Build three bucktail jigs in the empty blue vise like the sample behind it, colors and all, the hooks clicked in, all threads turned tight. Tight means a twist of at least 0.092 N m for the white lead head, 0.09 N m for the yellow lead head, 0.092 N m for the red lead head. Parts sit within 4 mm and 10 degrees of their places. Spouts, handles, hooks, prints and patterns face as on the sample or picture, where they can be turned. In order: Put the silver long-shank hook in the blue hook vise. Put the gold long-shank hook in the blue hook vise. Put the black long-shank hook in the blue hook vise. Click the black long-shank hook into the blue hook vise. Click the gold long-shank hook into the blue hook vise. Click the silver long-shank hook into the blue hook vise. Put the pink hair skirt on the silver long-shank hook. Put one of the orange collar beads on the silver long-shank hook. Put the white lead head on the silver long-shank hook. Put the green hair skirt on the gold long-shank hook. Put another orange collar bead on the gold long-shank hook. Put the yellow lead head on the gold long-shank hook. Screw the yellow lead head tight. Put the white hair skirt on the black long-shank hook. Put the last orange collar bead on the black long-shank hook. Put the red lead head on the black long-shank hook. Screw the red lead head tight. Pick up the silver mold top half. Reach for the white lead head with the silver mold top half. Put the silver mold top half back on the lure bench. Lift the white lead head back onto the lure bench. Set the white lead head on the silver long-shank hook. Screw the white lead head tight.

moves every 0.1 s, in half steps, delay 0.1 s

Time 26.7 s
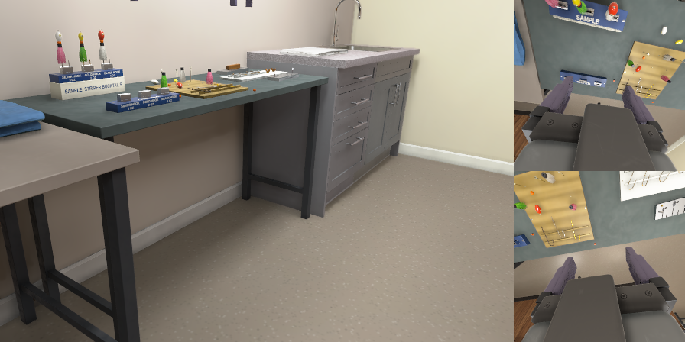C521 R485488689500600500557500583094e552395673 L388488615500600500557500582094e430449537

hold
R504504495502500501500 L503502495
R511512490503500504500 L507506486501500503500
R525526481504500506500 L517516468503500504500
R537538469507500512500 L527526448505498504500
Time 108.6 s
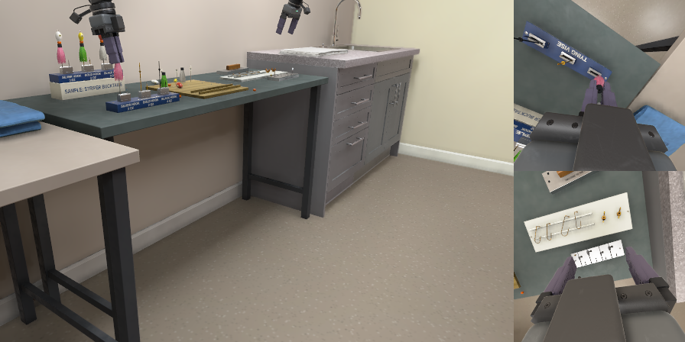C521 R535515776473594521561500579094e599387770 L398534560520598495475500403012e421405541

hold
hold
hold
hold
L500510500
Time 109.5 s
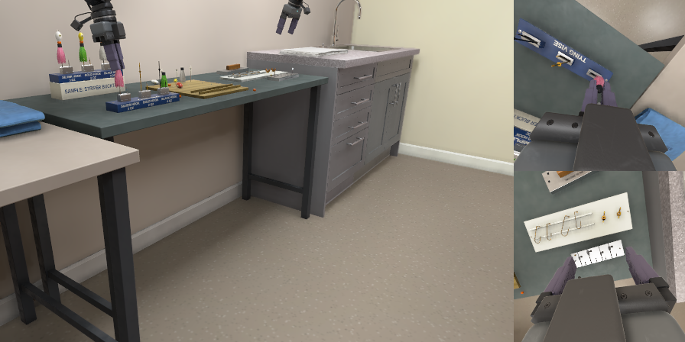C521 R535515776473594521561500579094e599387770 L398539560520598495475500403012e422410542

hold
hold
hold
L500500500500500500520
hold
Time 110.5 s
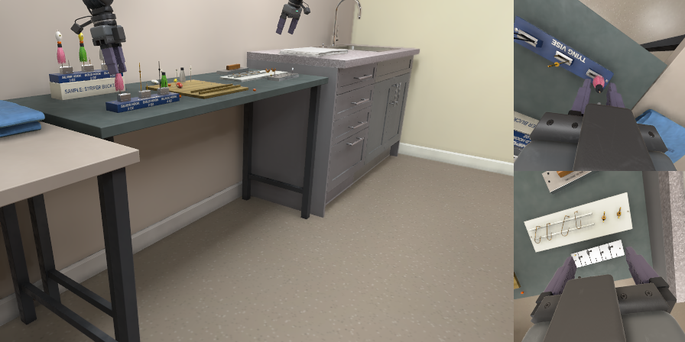C521 R535515776473594521561500579094e599387770 L398541560520598495475500403032e422412543

hold
L500488500
L502474500500500500492
L503452505
L509438516
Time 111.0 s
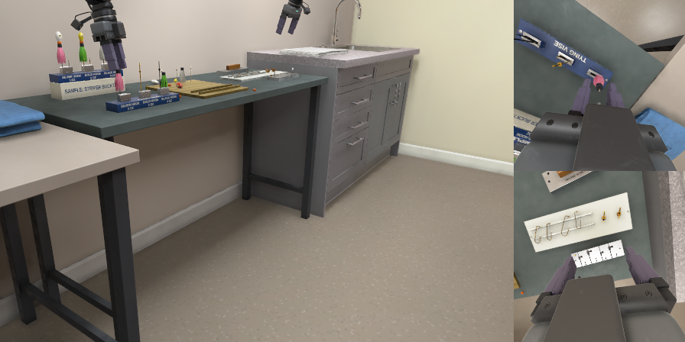C521 R535515776473594521561500579094e599387770 L399537560520598495475500403032e422409542

L525444543
L542462567
L552478581502506500500
L551488583503510503500
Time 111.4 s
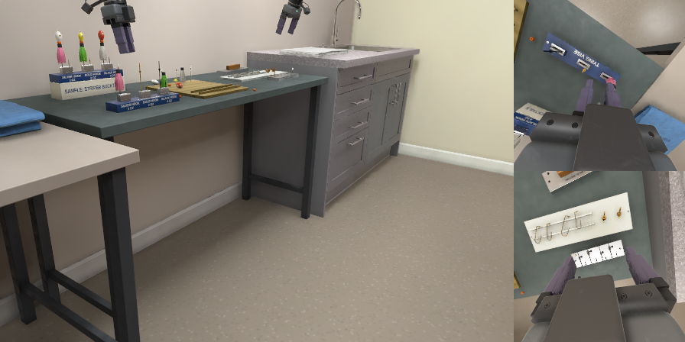C521 R535515776473594521561500579094e599387770 L405526571520598495474500403024e420399540

L551498583505512505500
L551506585505512507500
L549514585505514507500
L549522583505514507500
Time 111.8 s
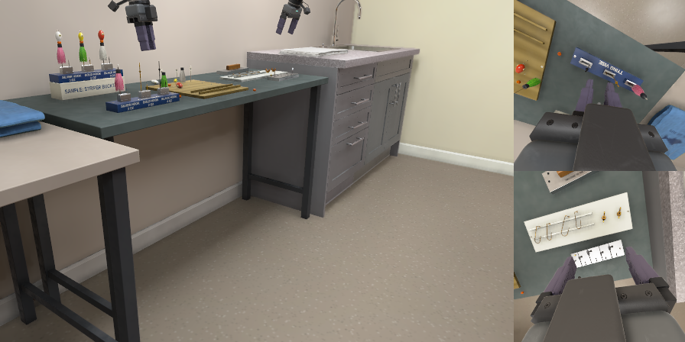C521 R535515776473594521561500579094e599387770 L417526590515599496465501406024e421404541

L548532578505514507500
L547540576504514509500
L541550573504514509500
L539562564503514507500
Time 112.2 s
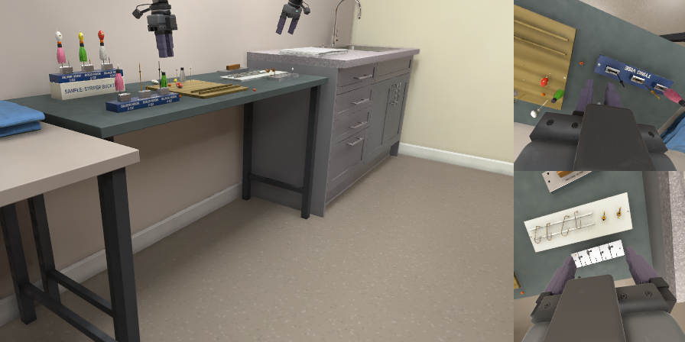C521 R535515776473594521561500579094e599387770 L427533607508600498455502411024e424419545

L529570552503514507500
L522574538502512509500
L514564521503510507500
L506548510503508505500
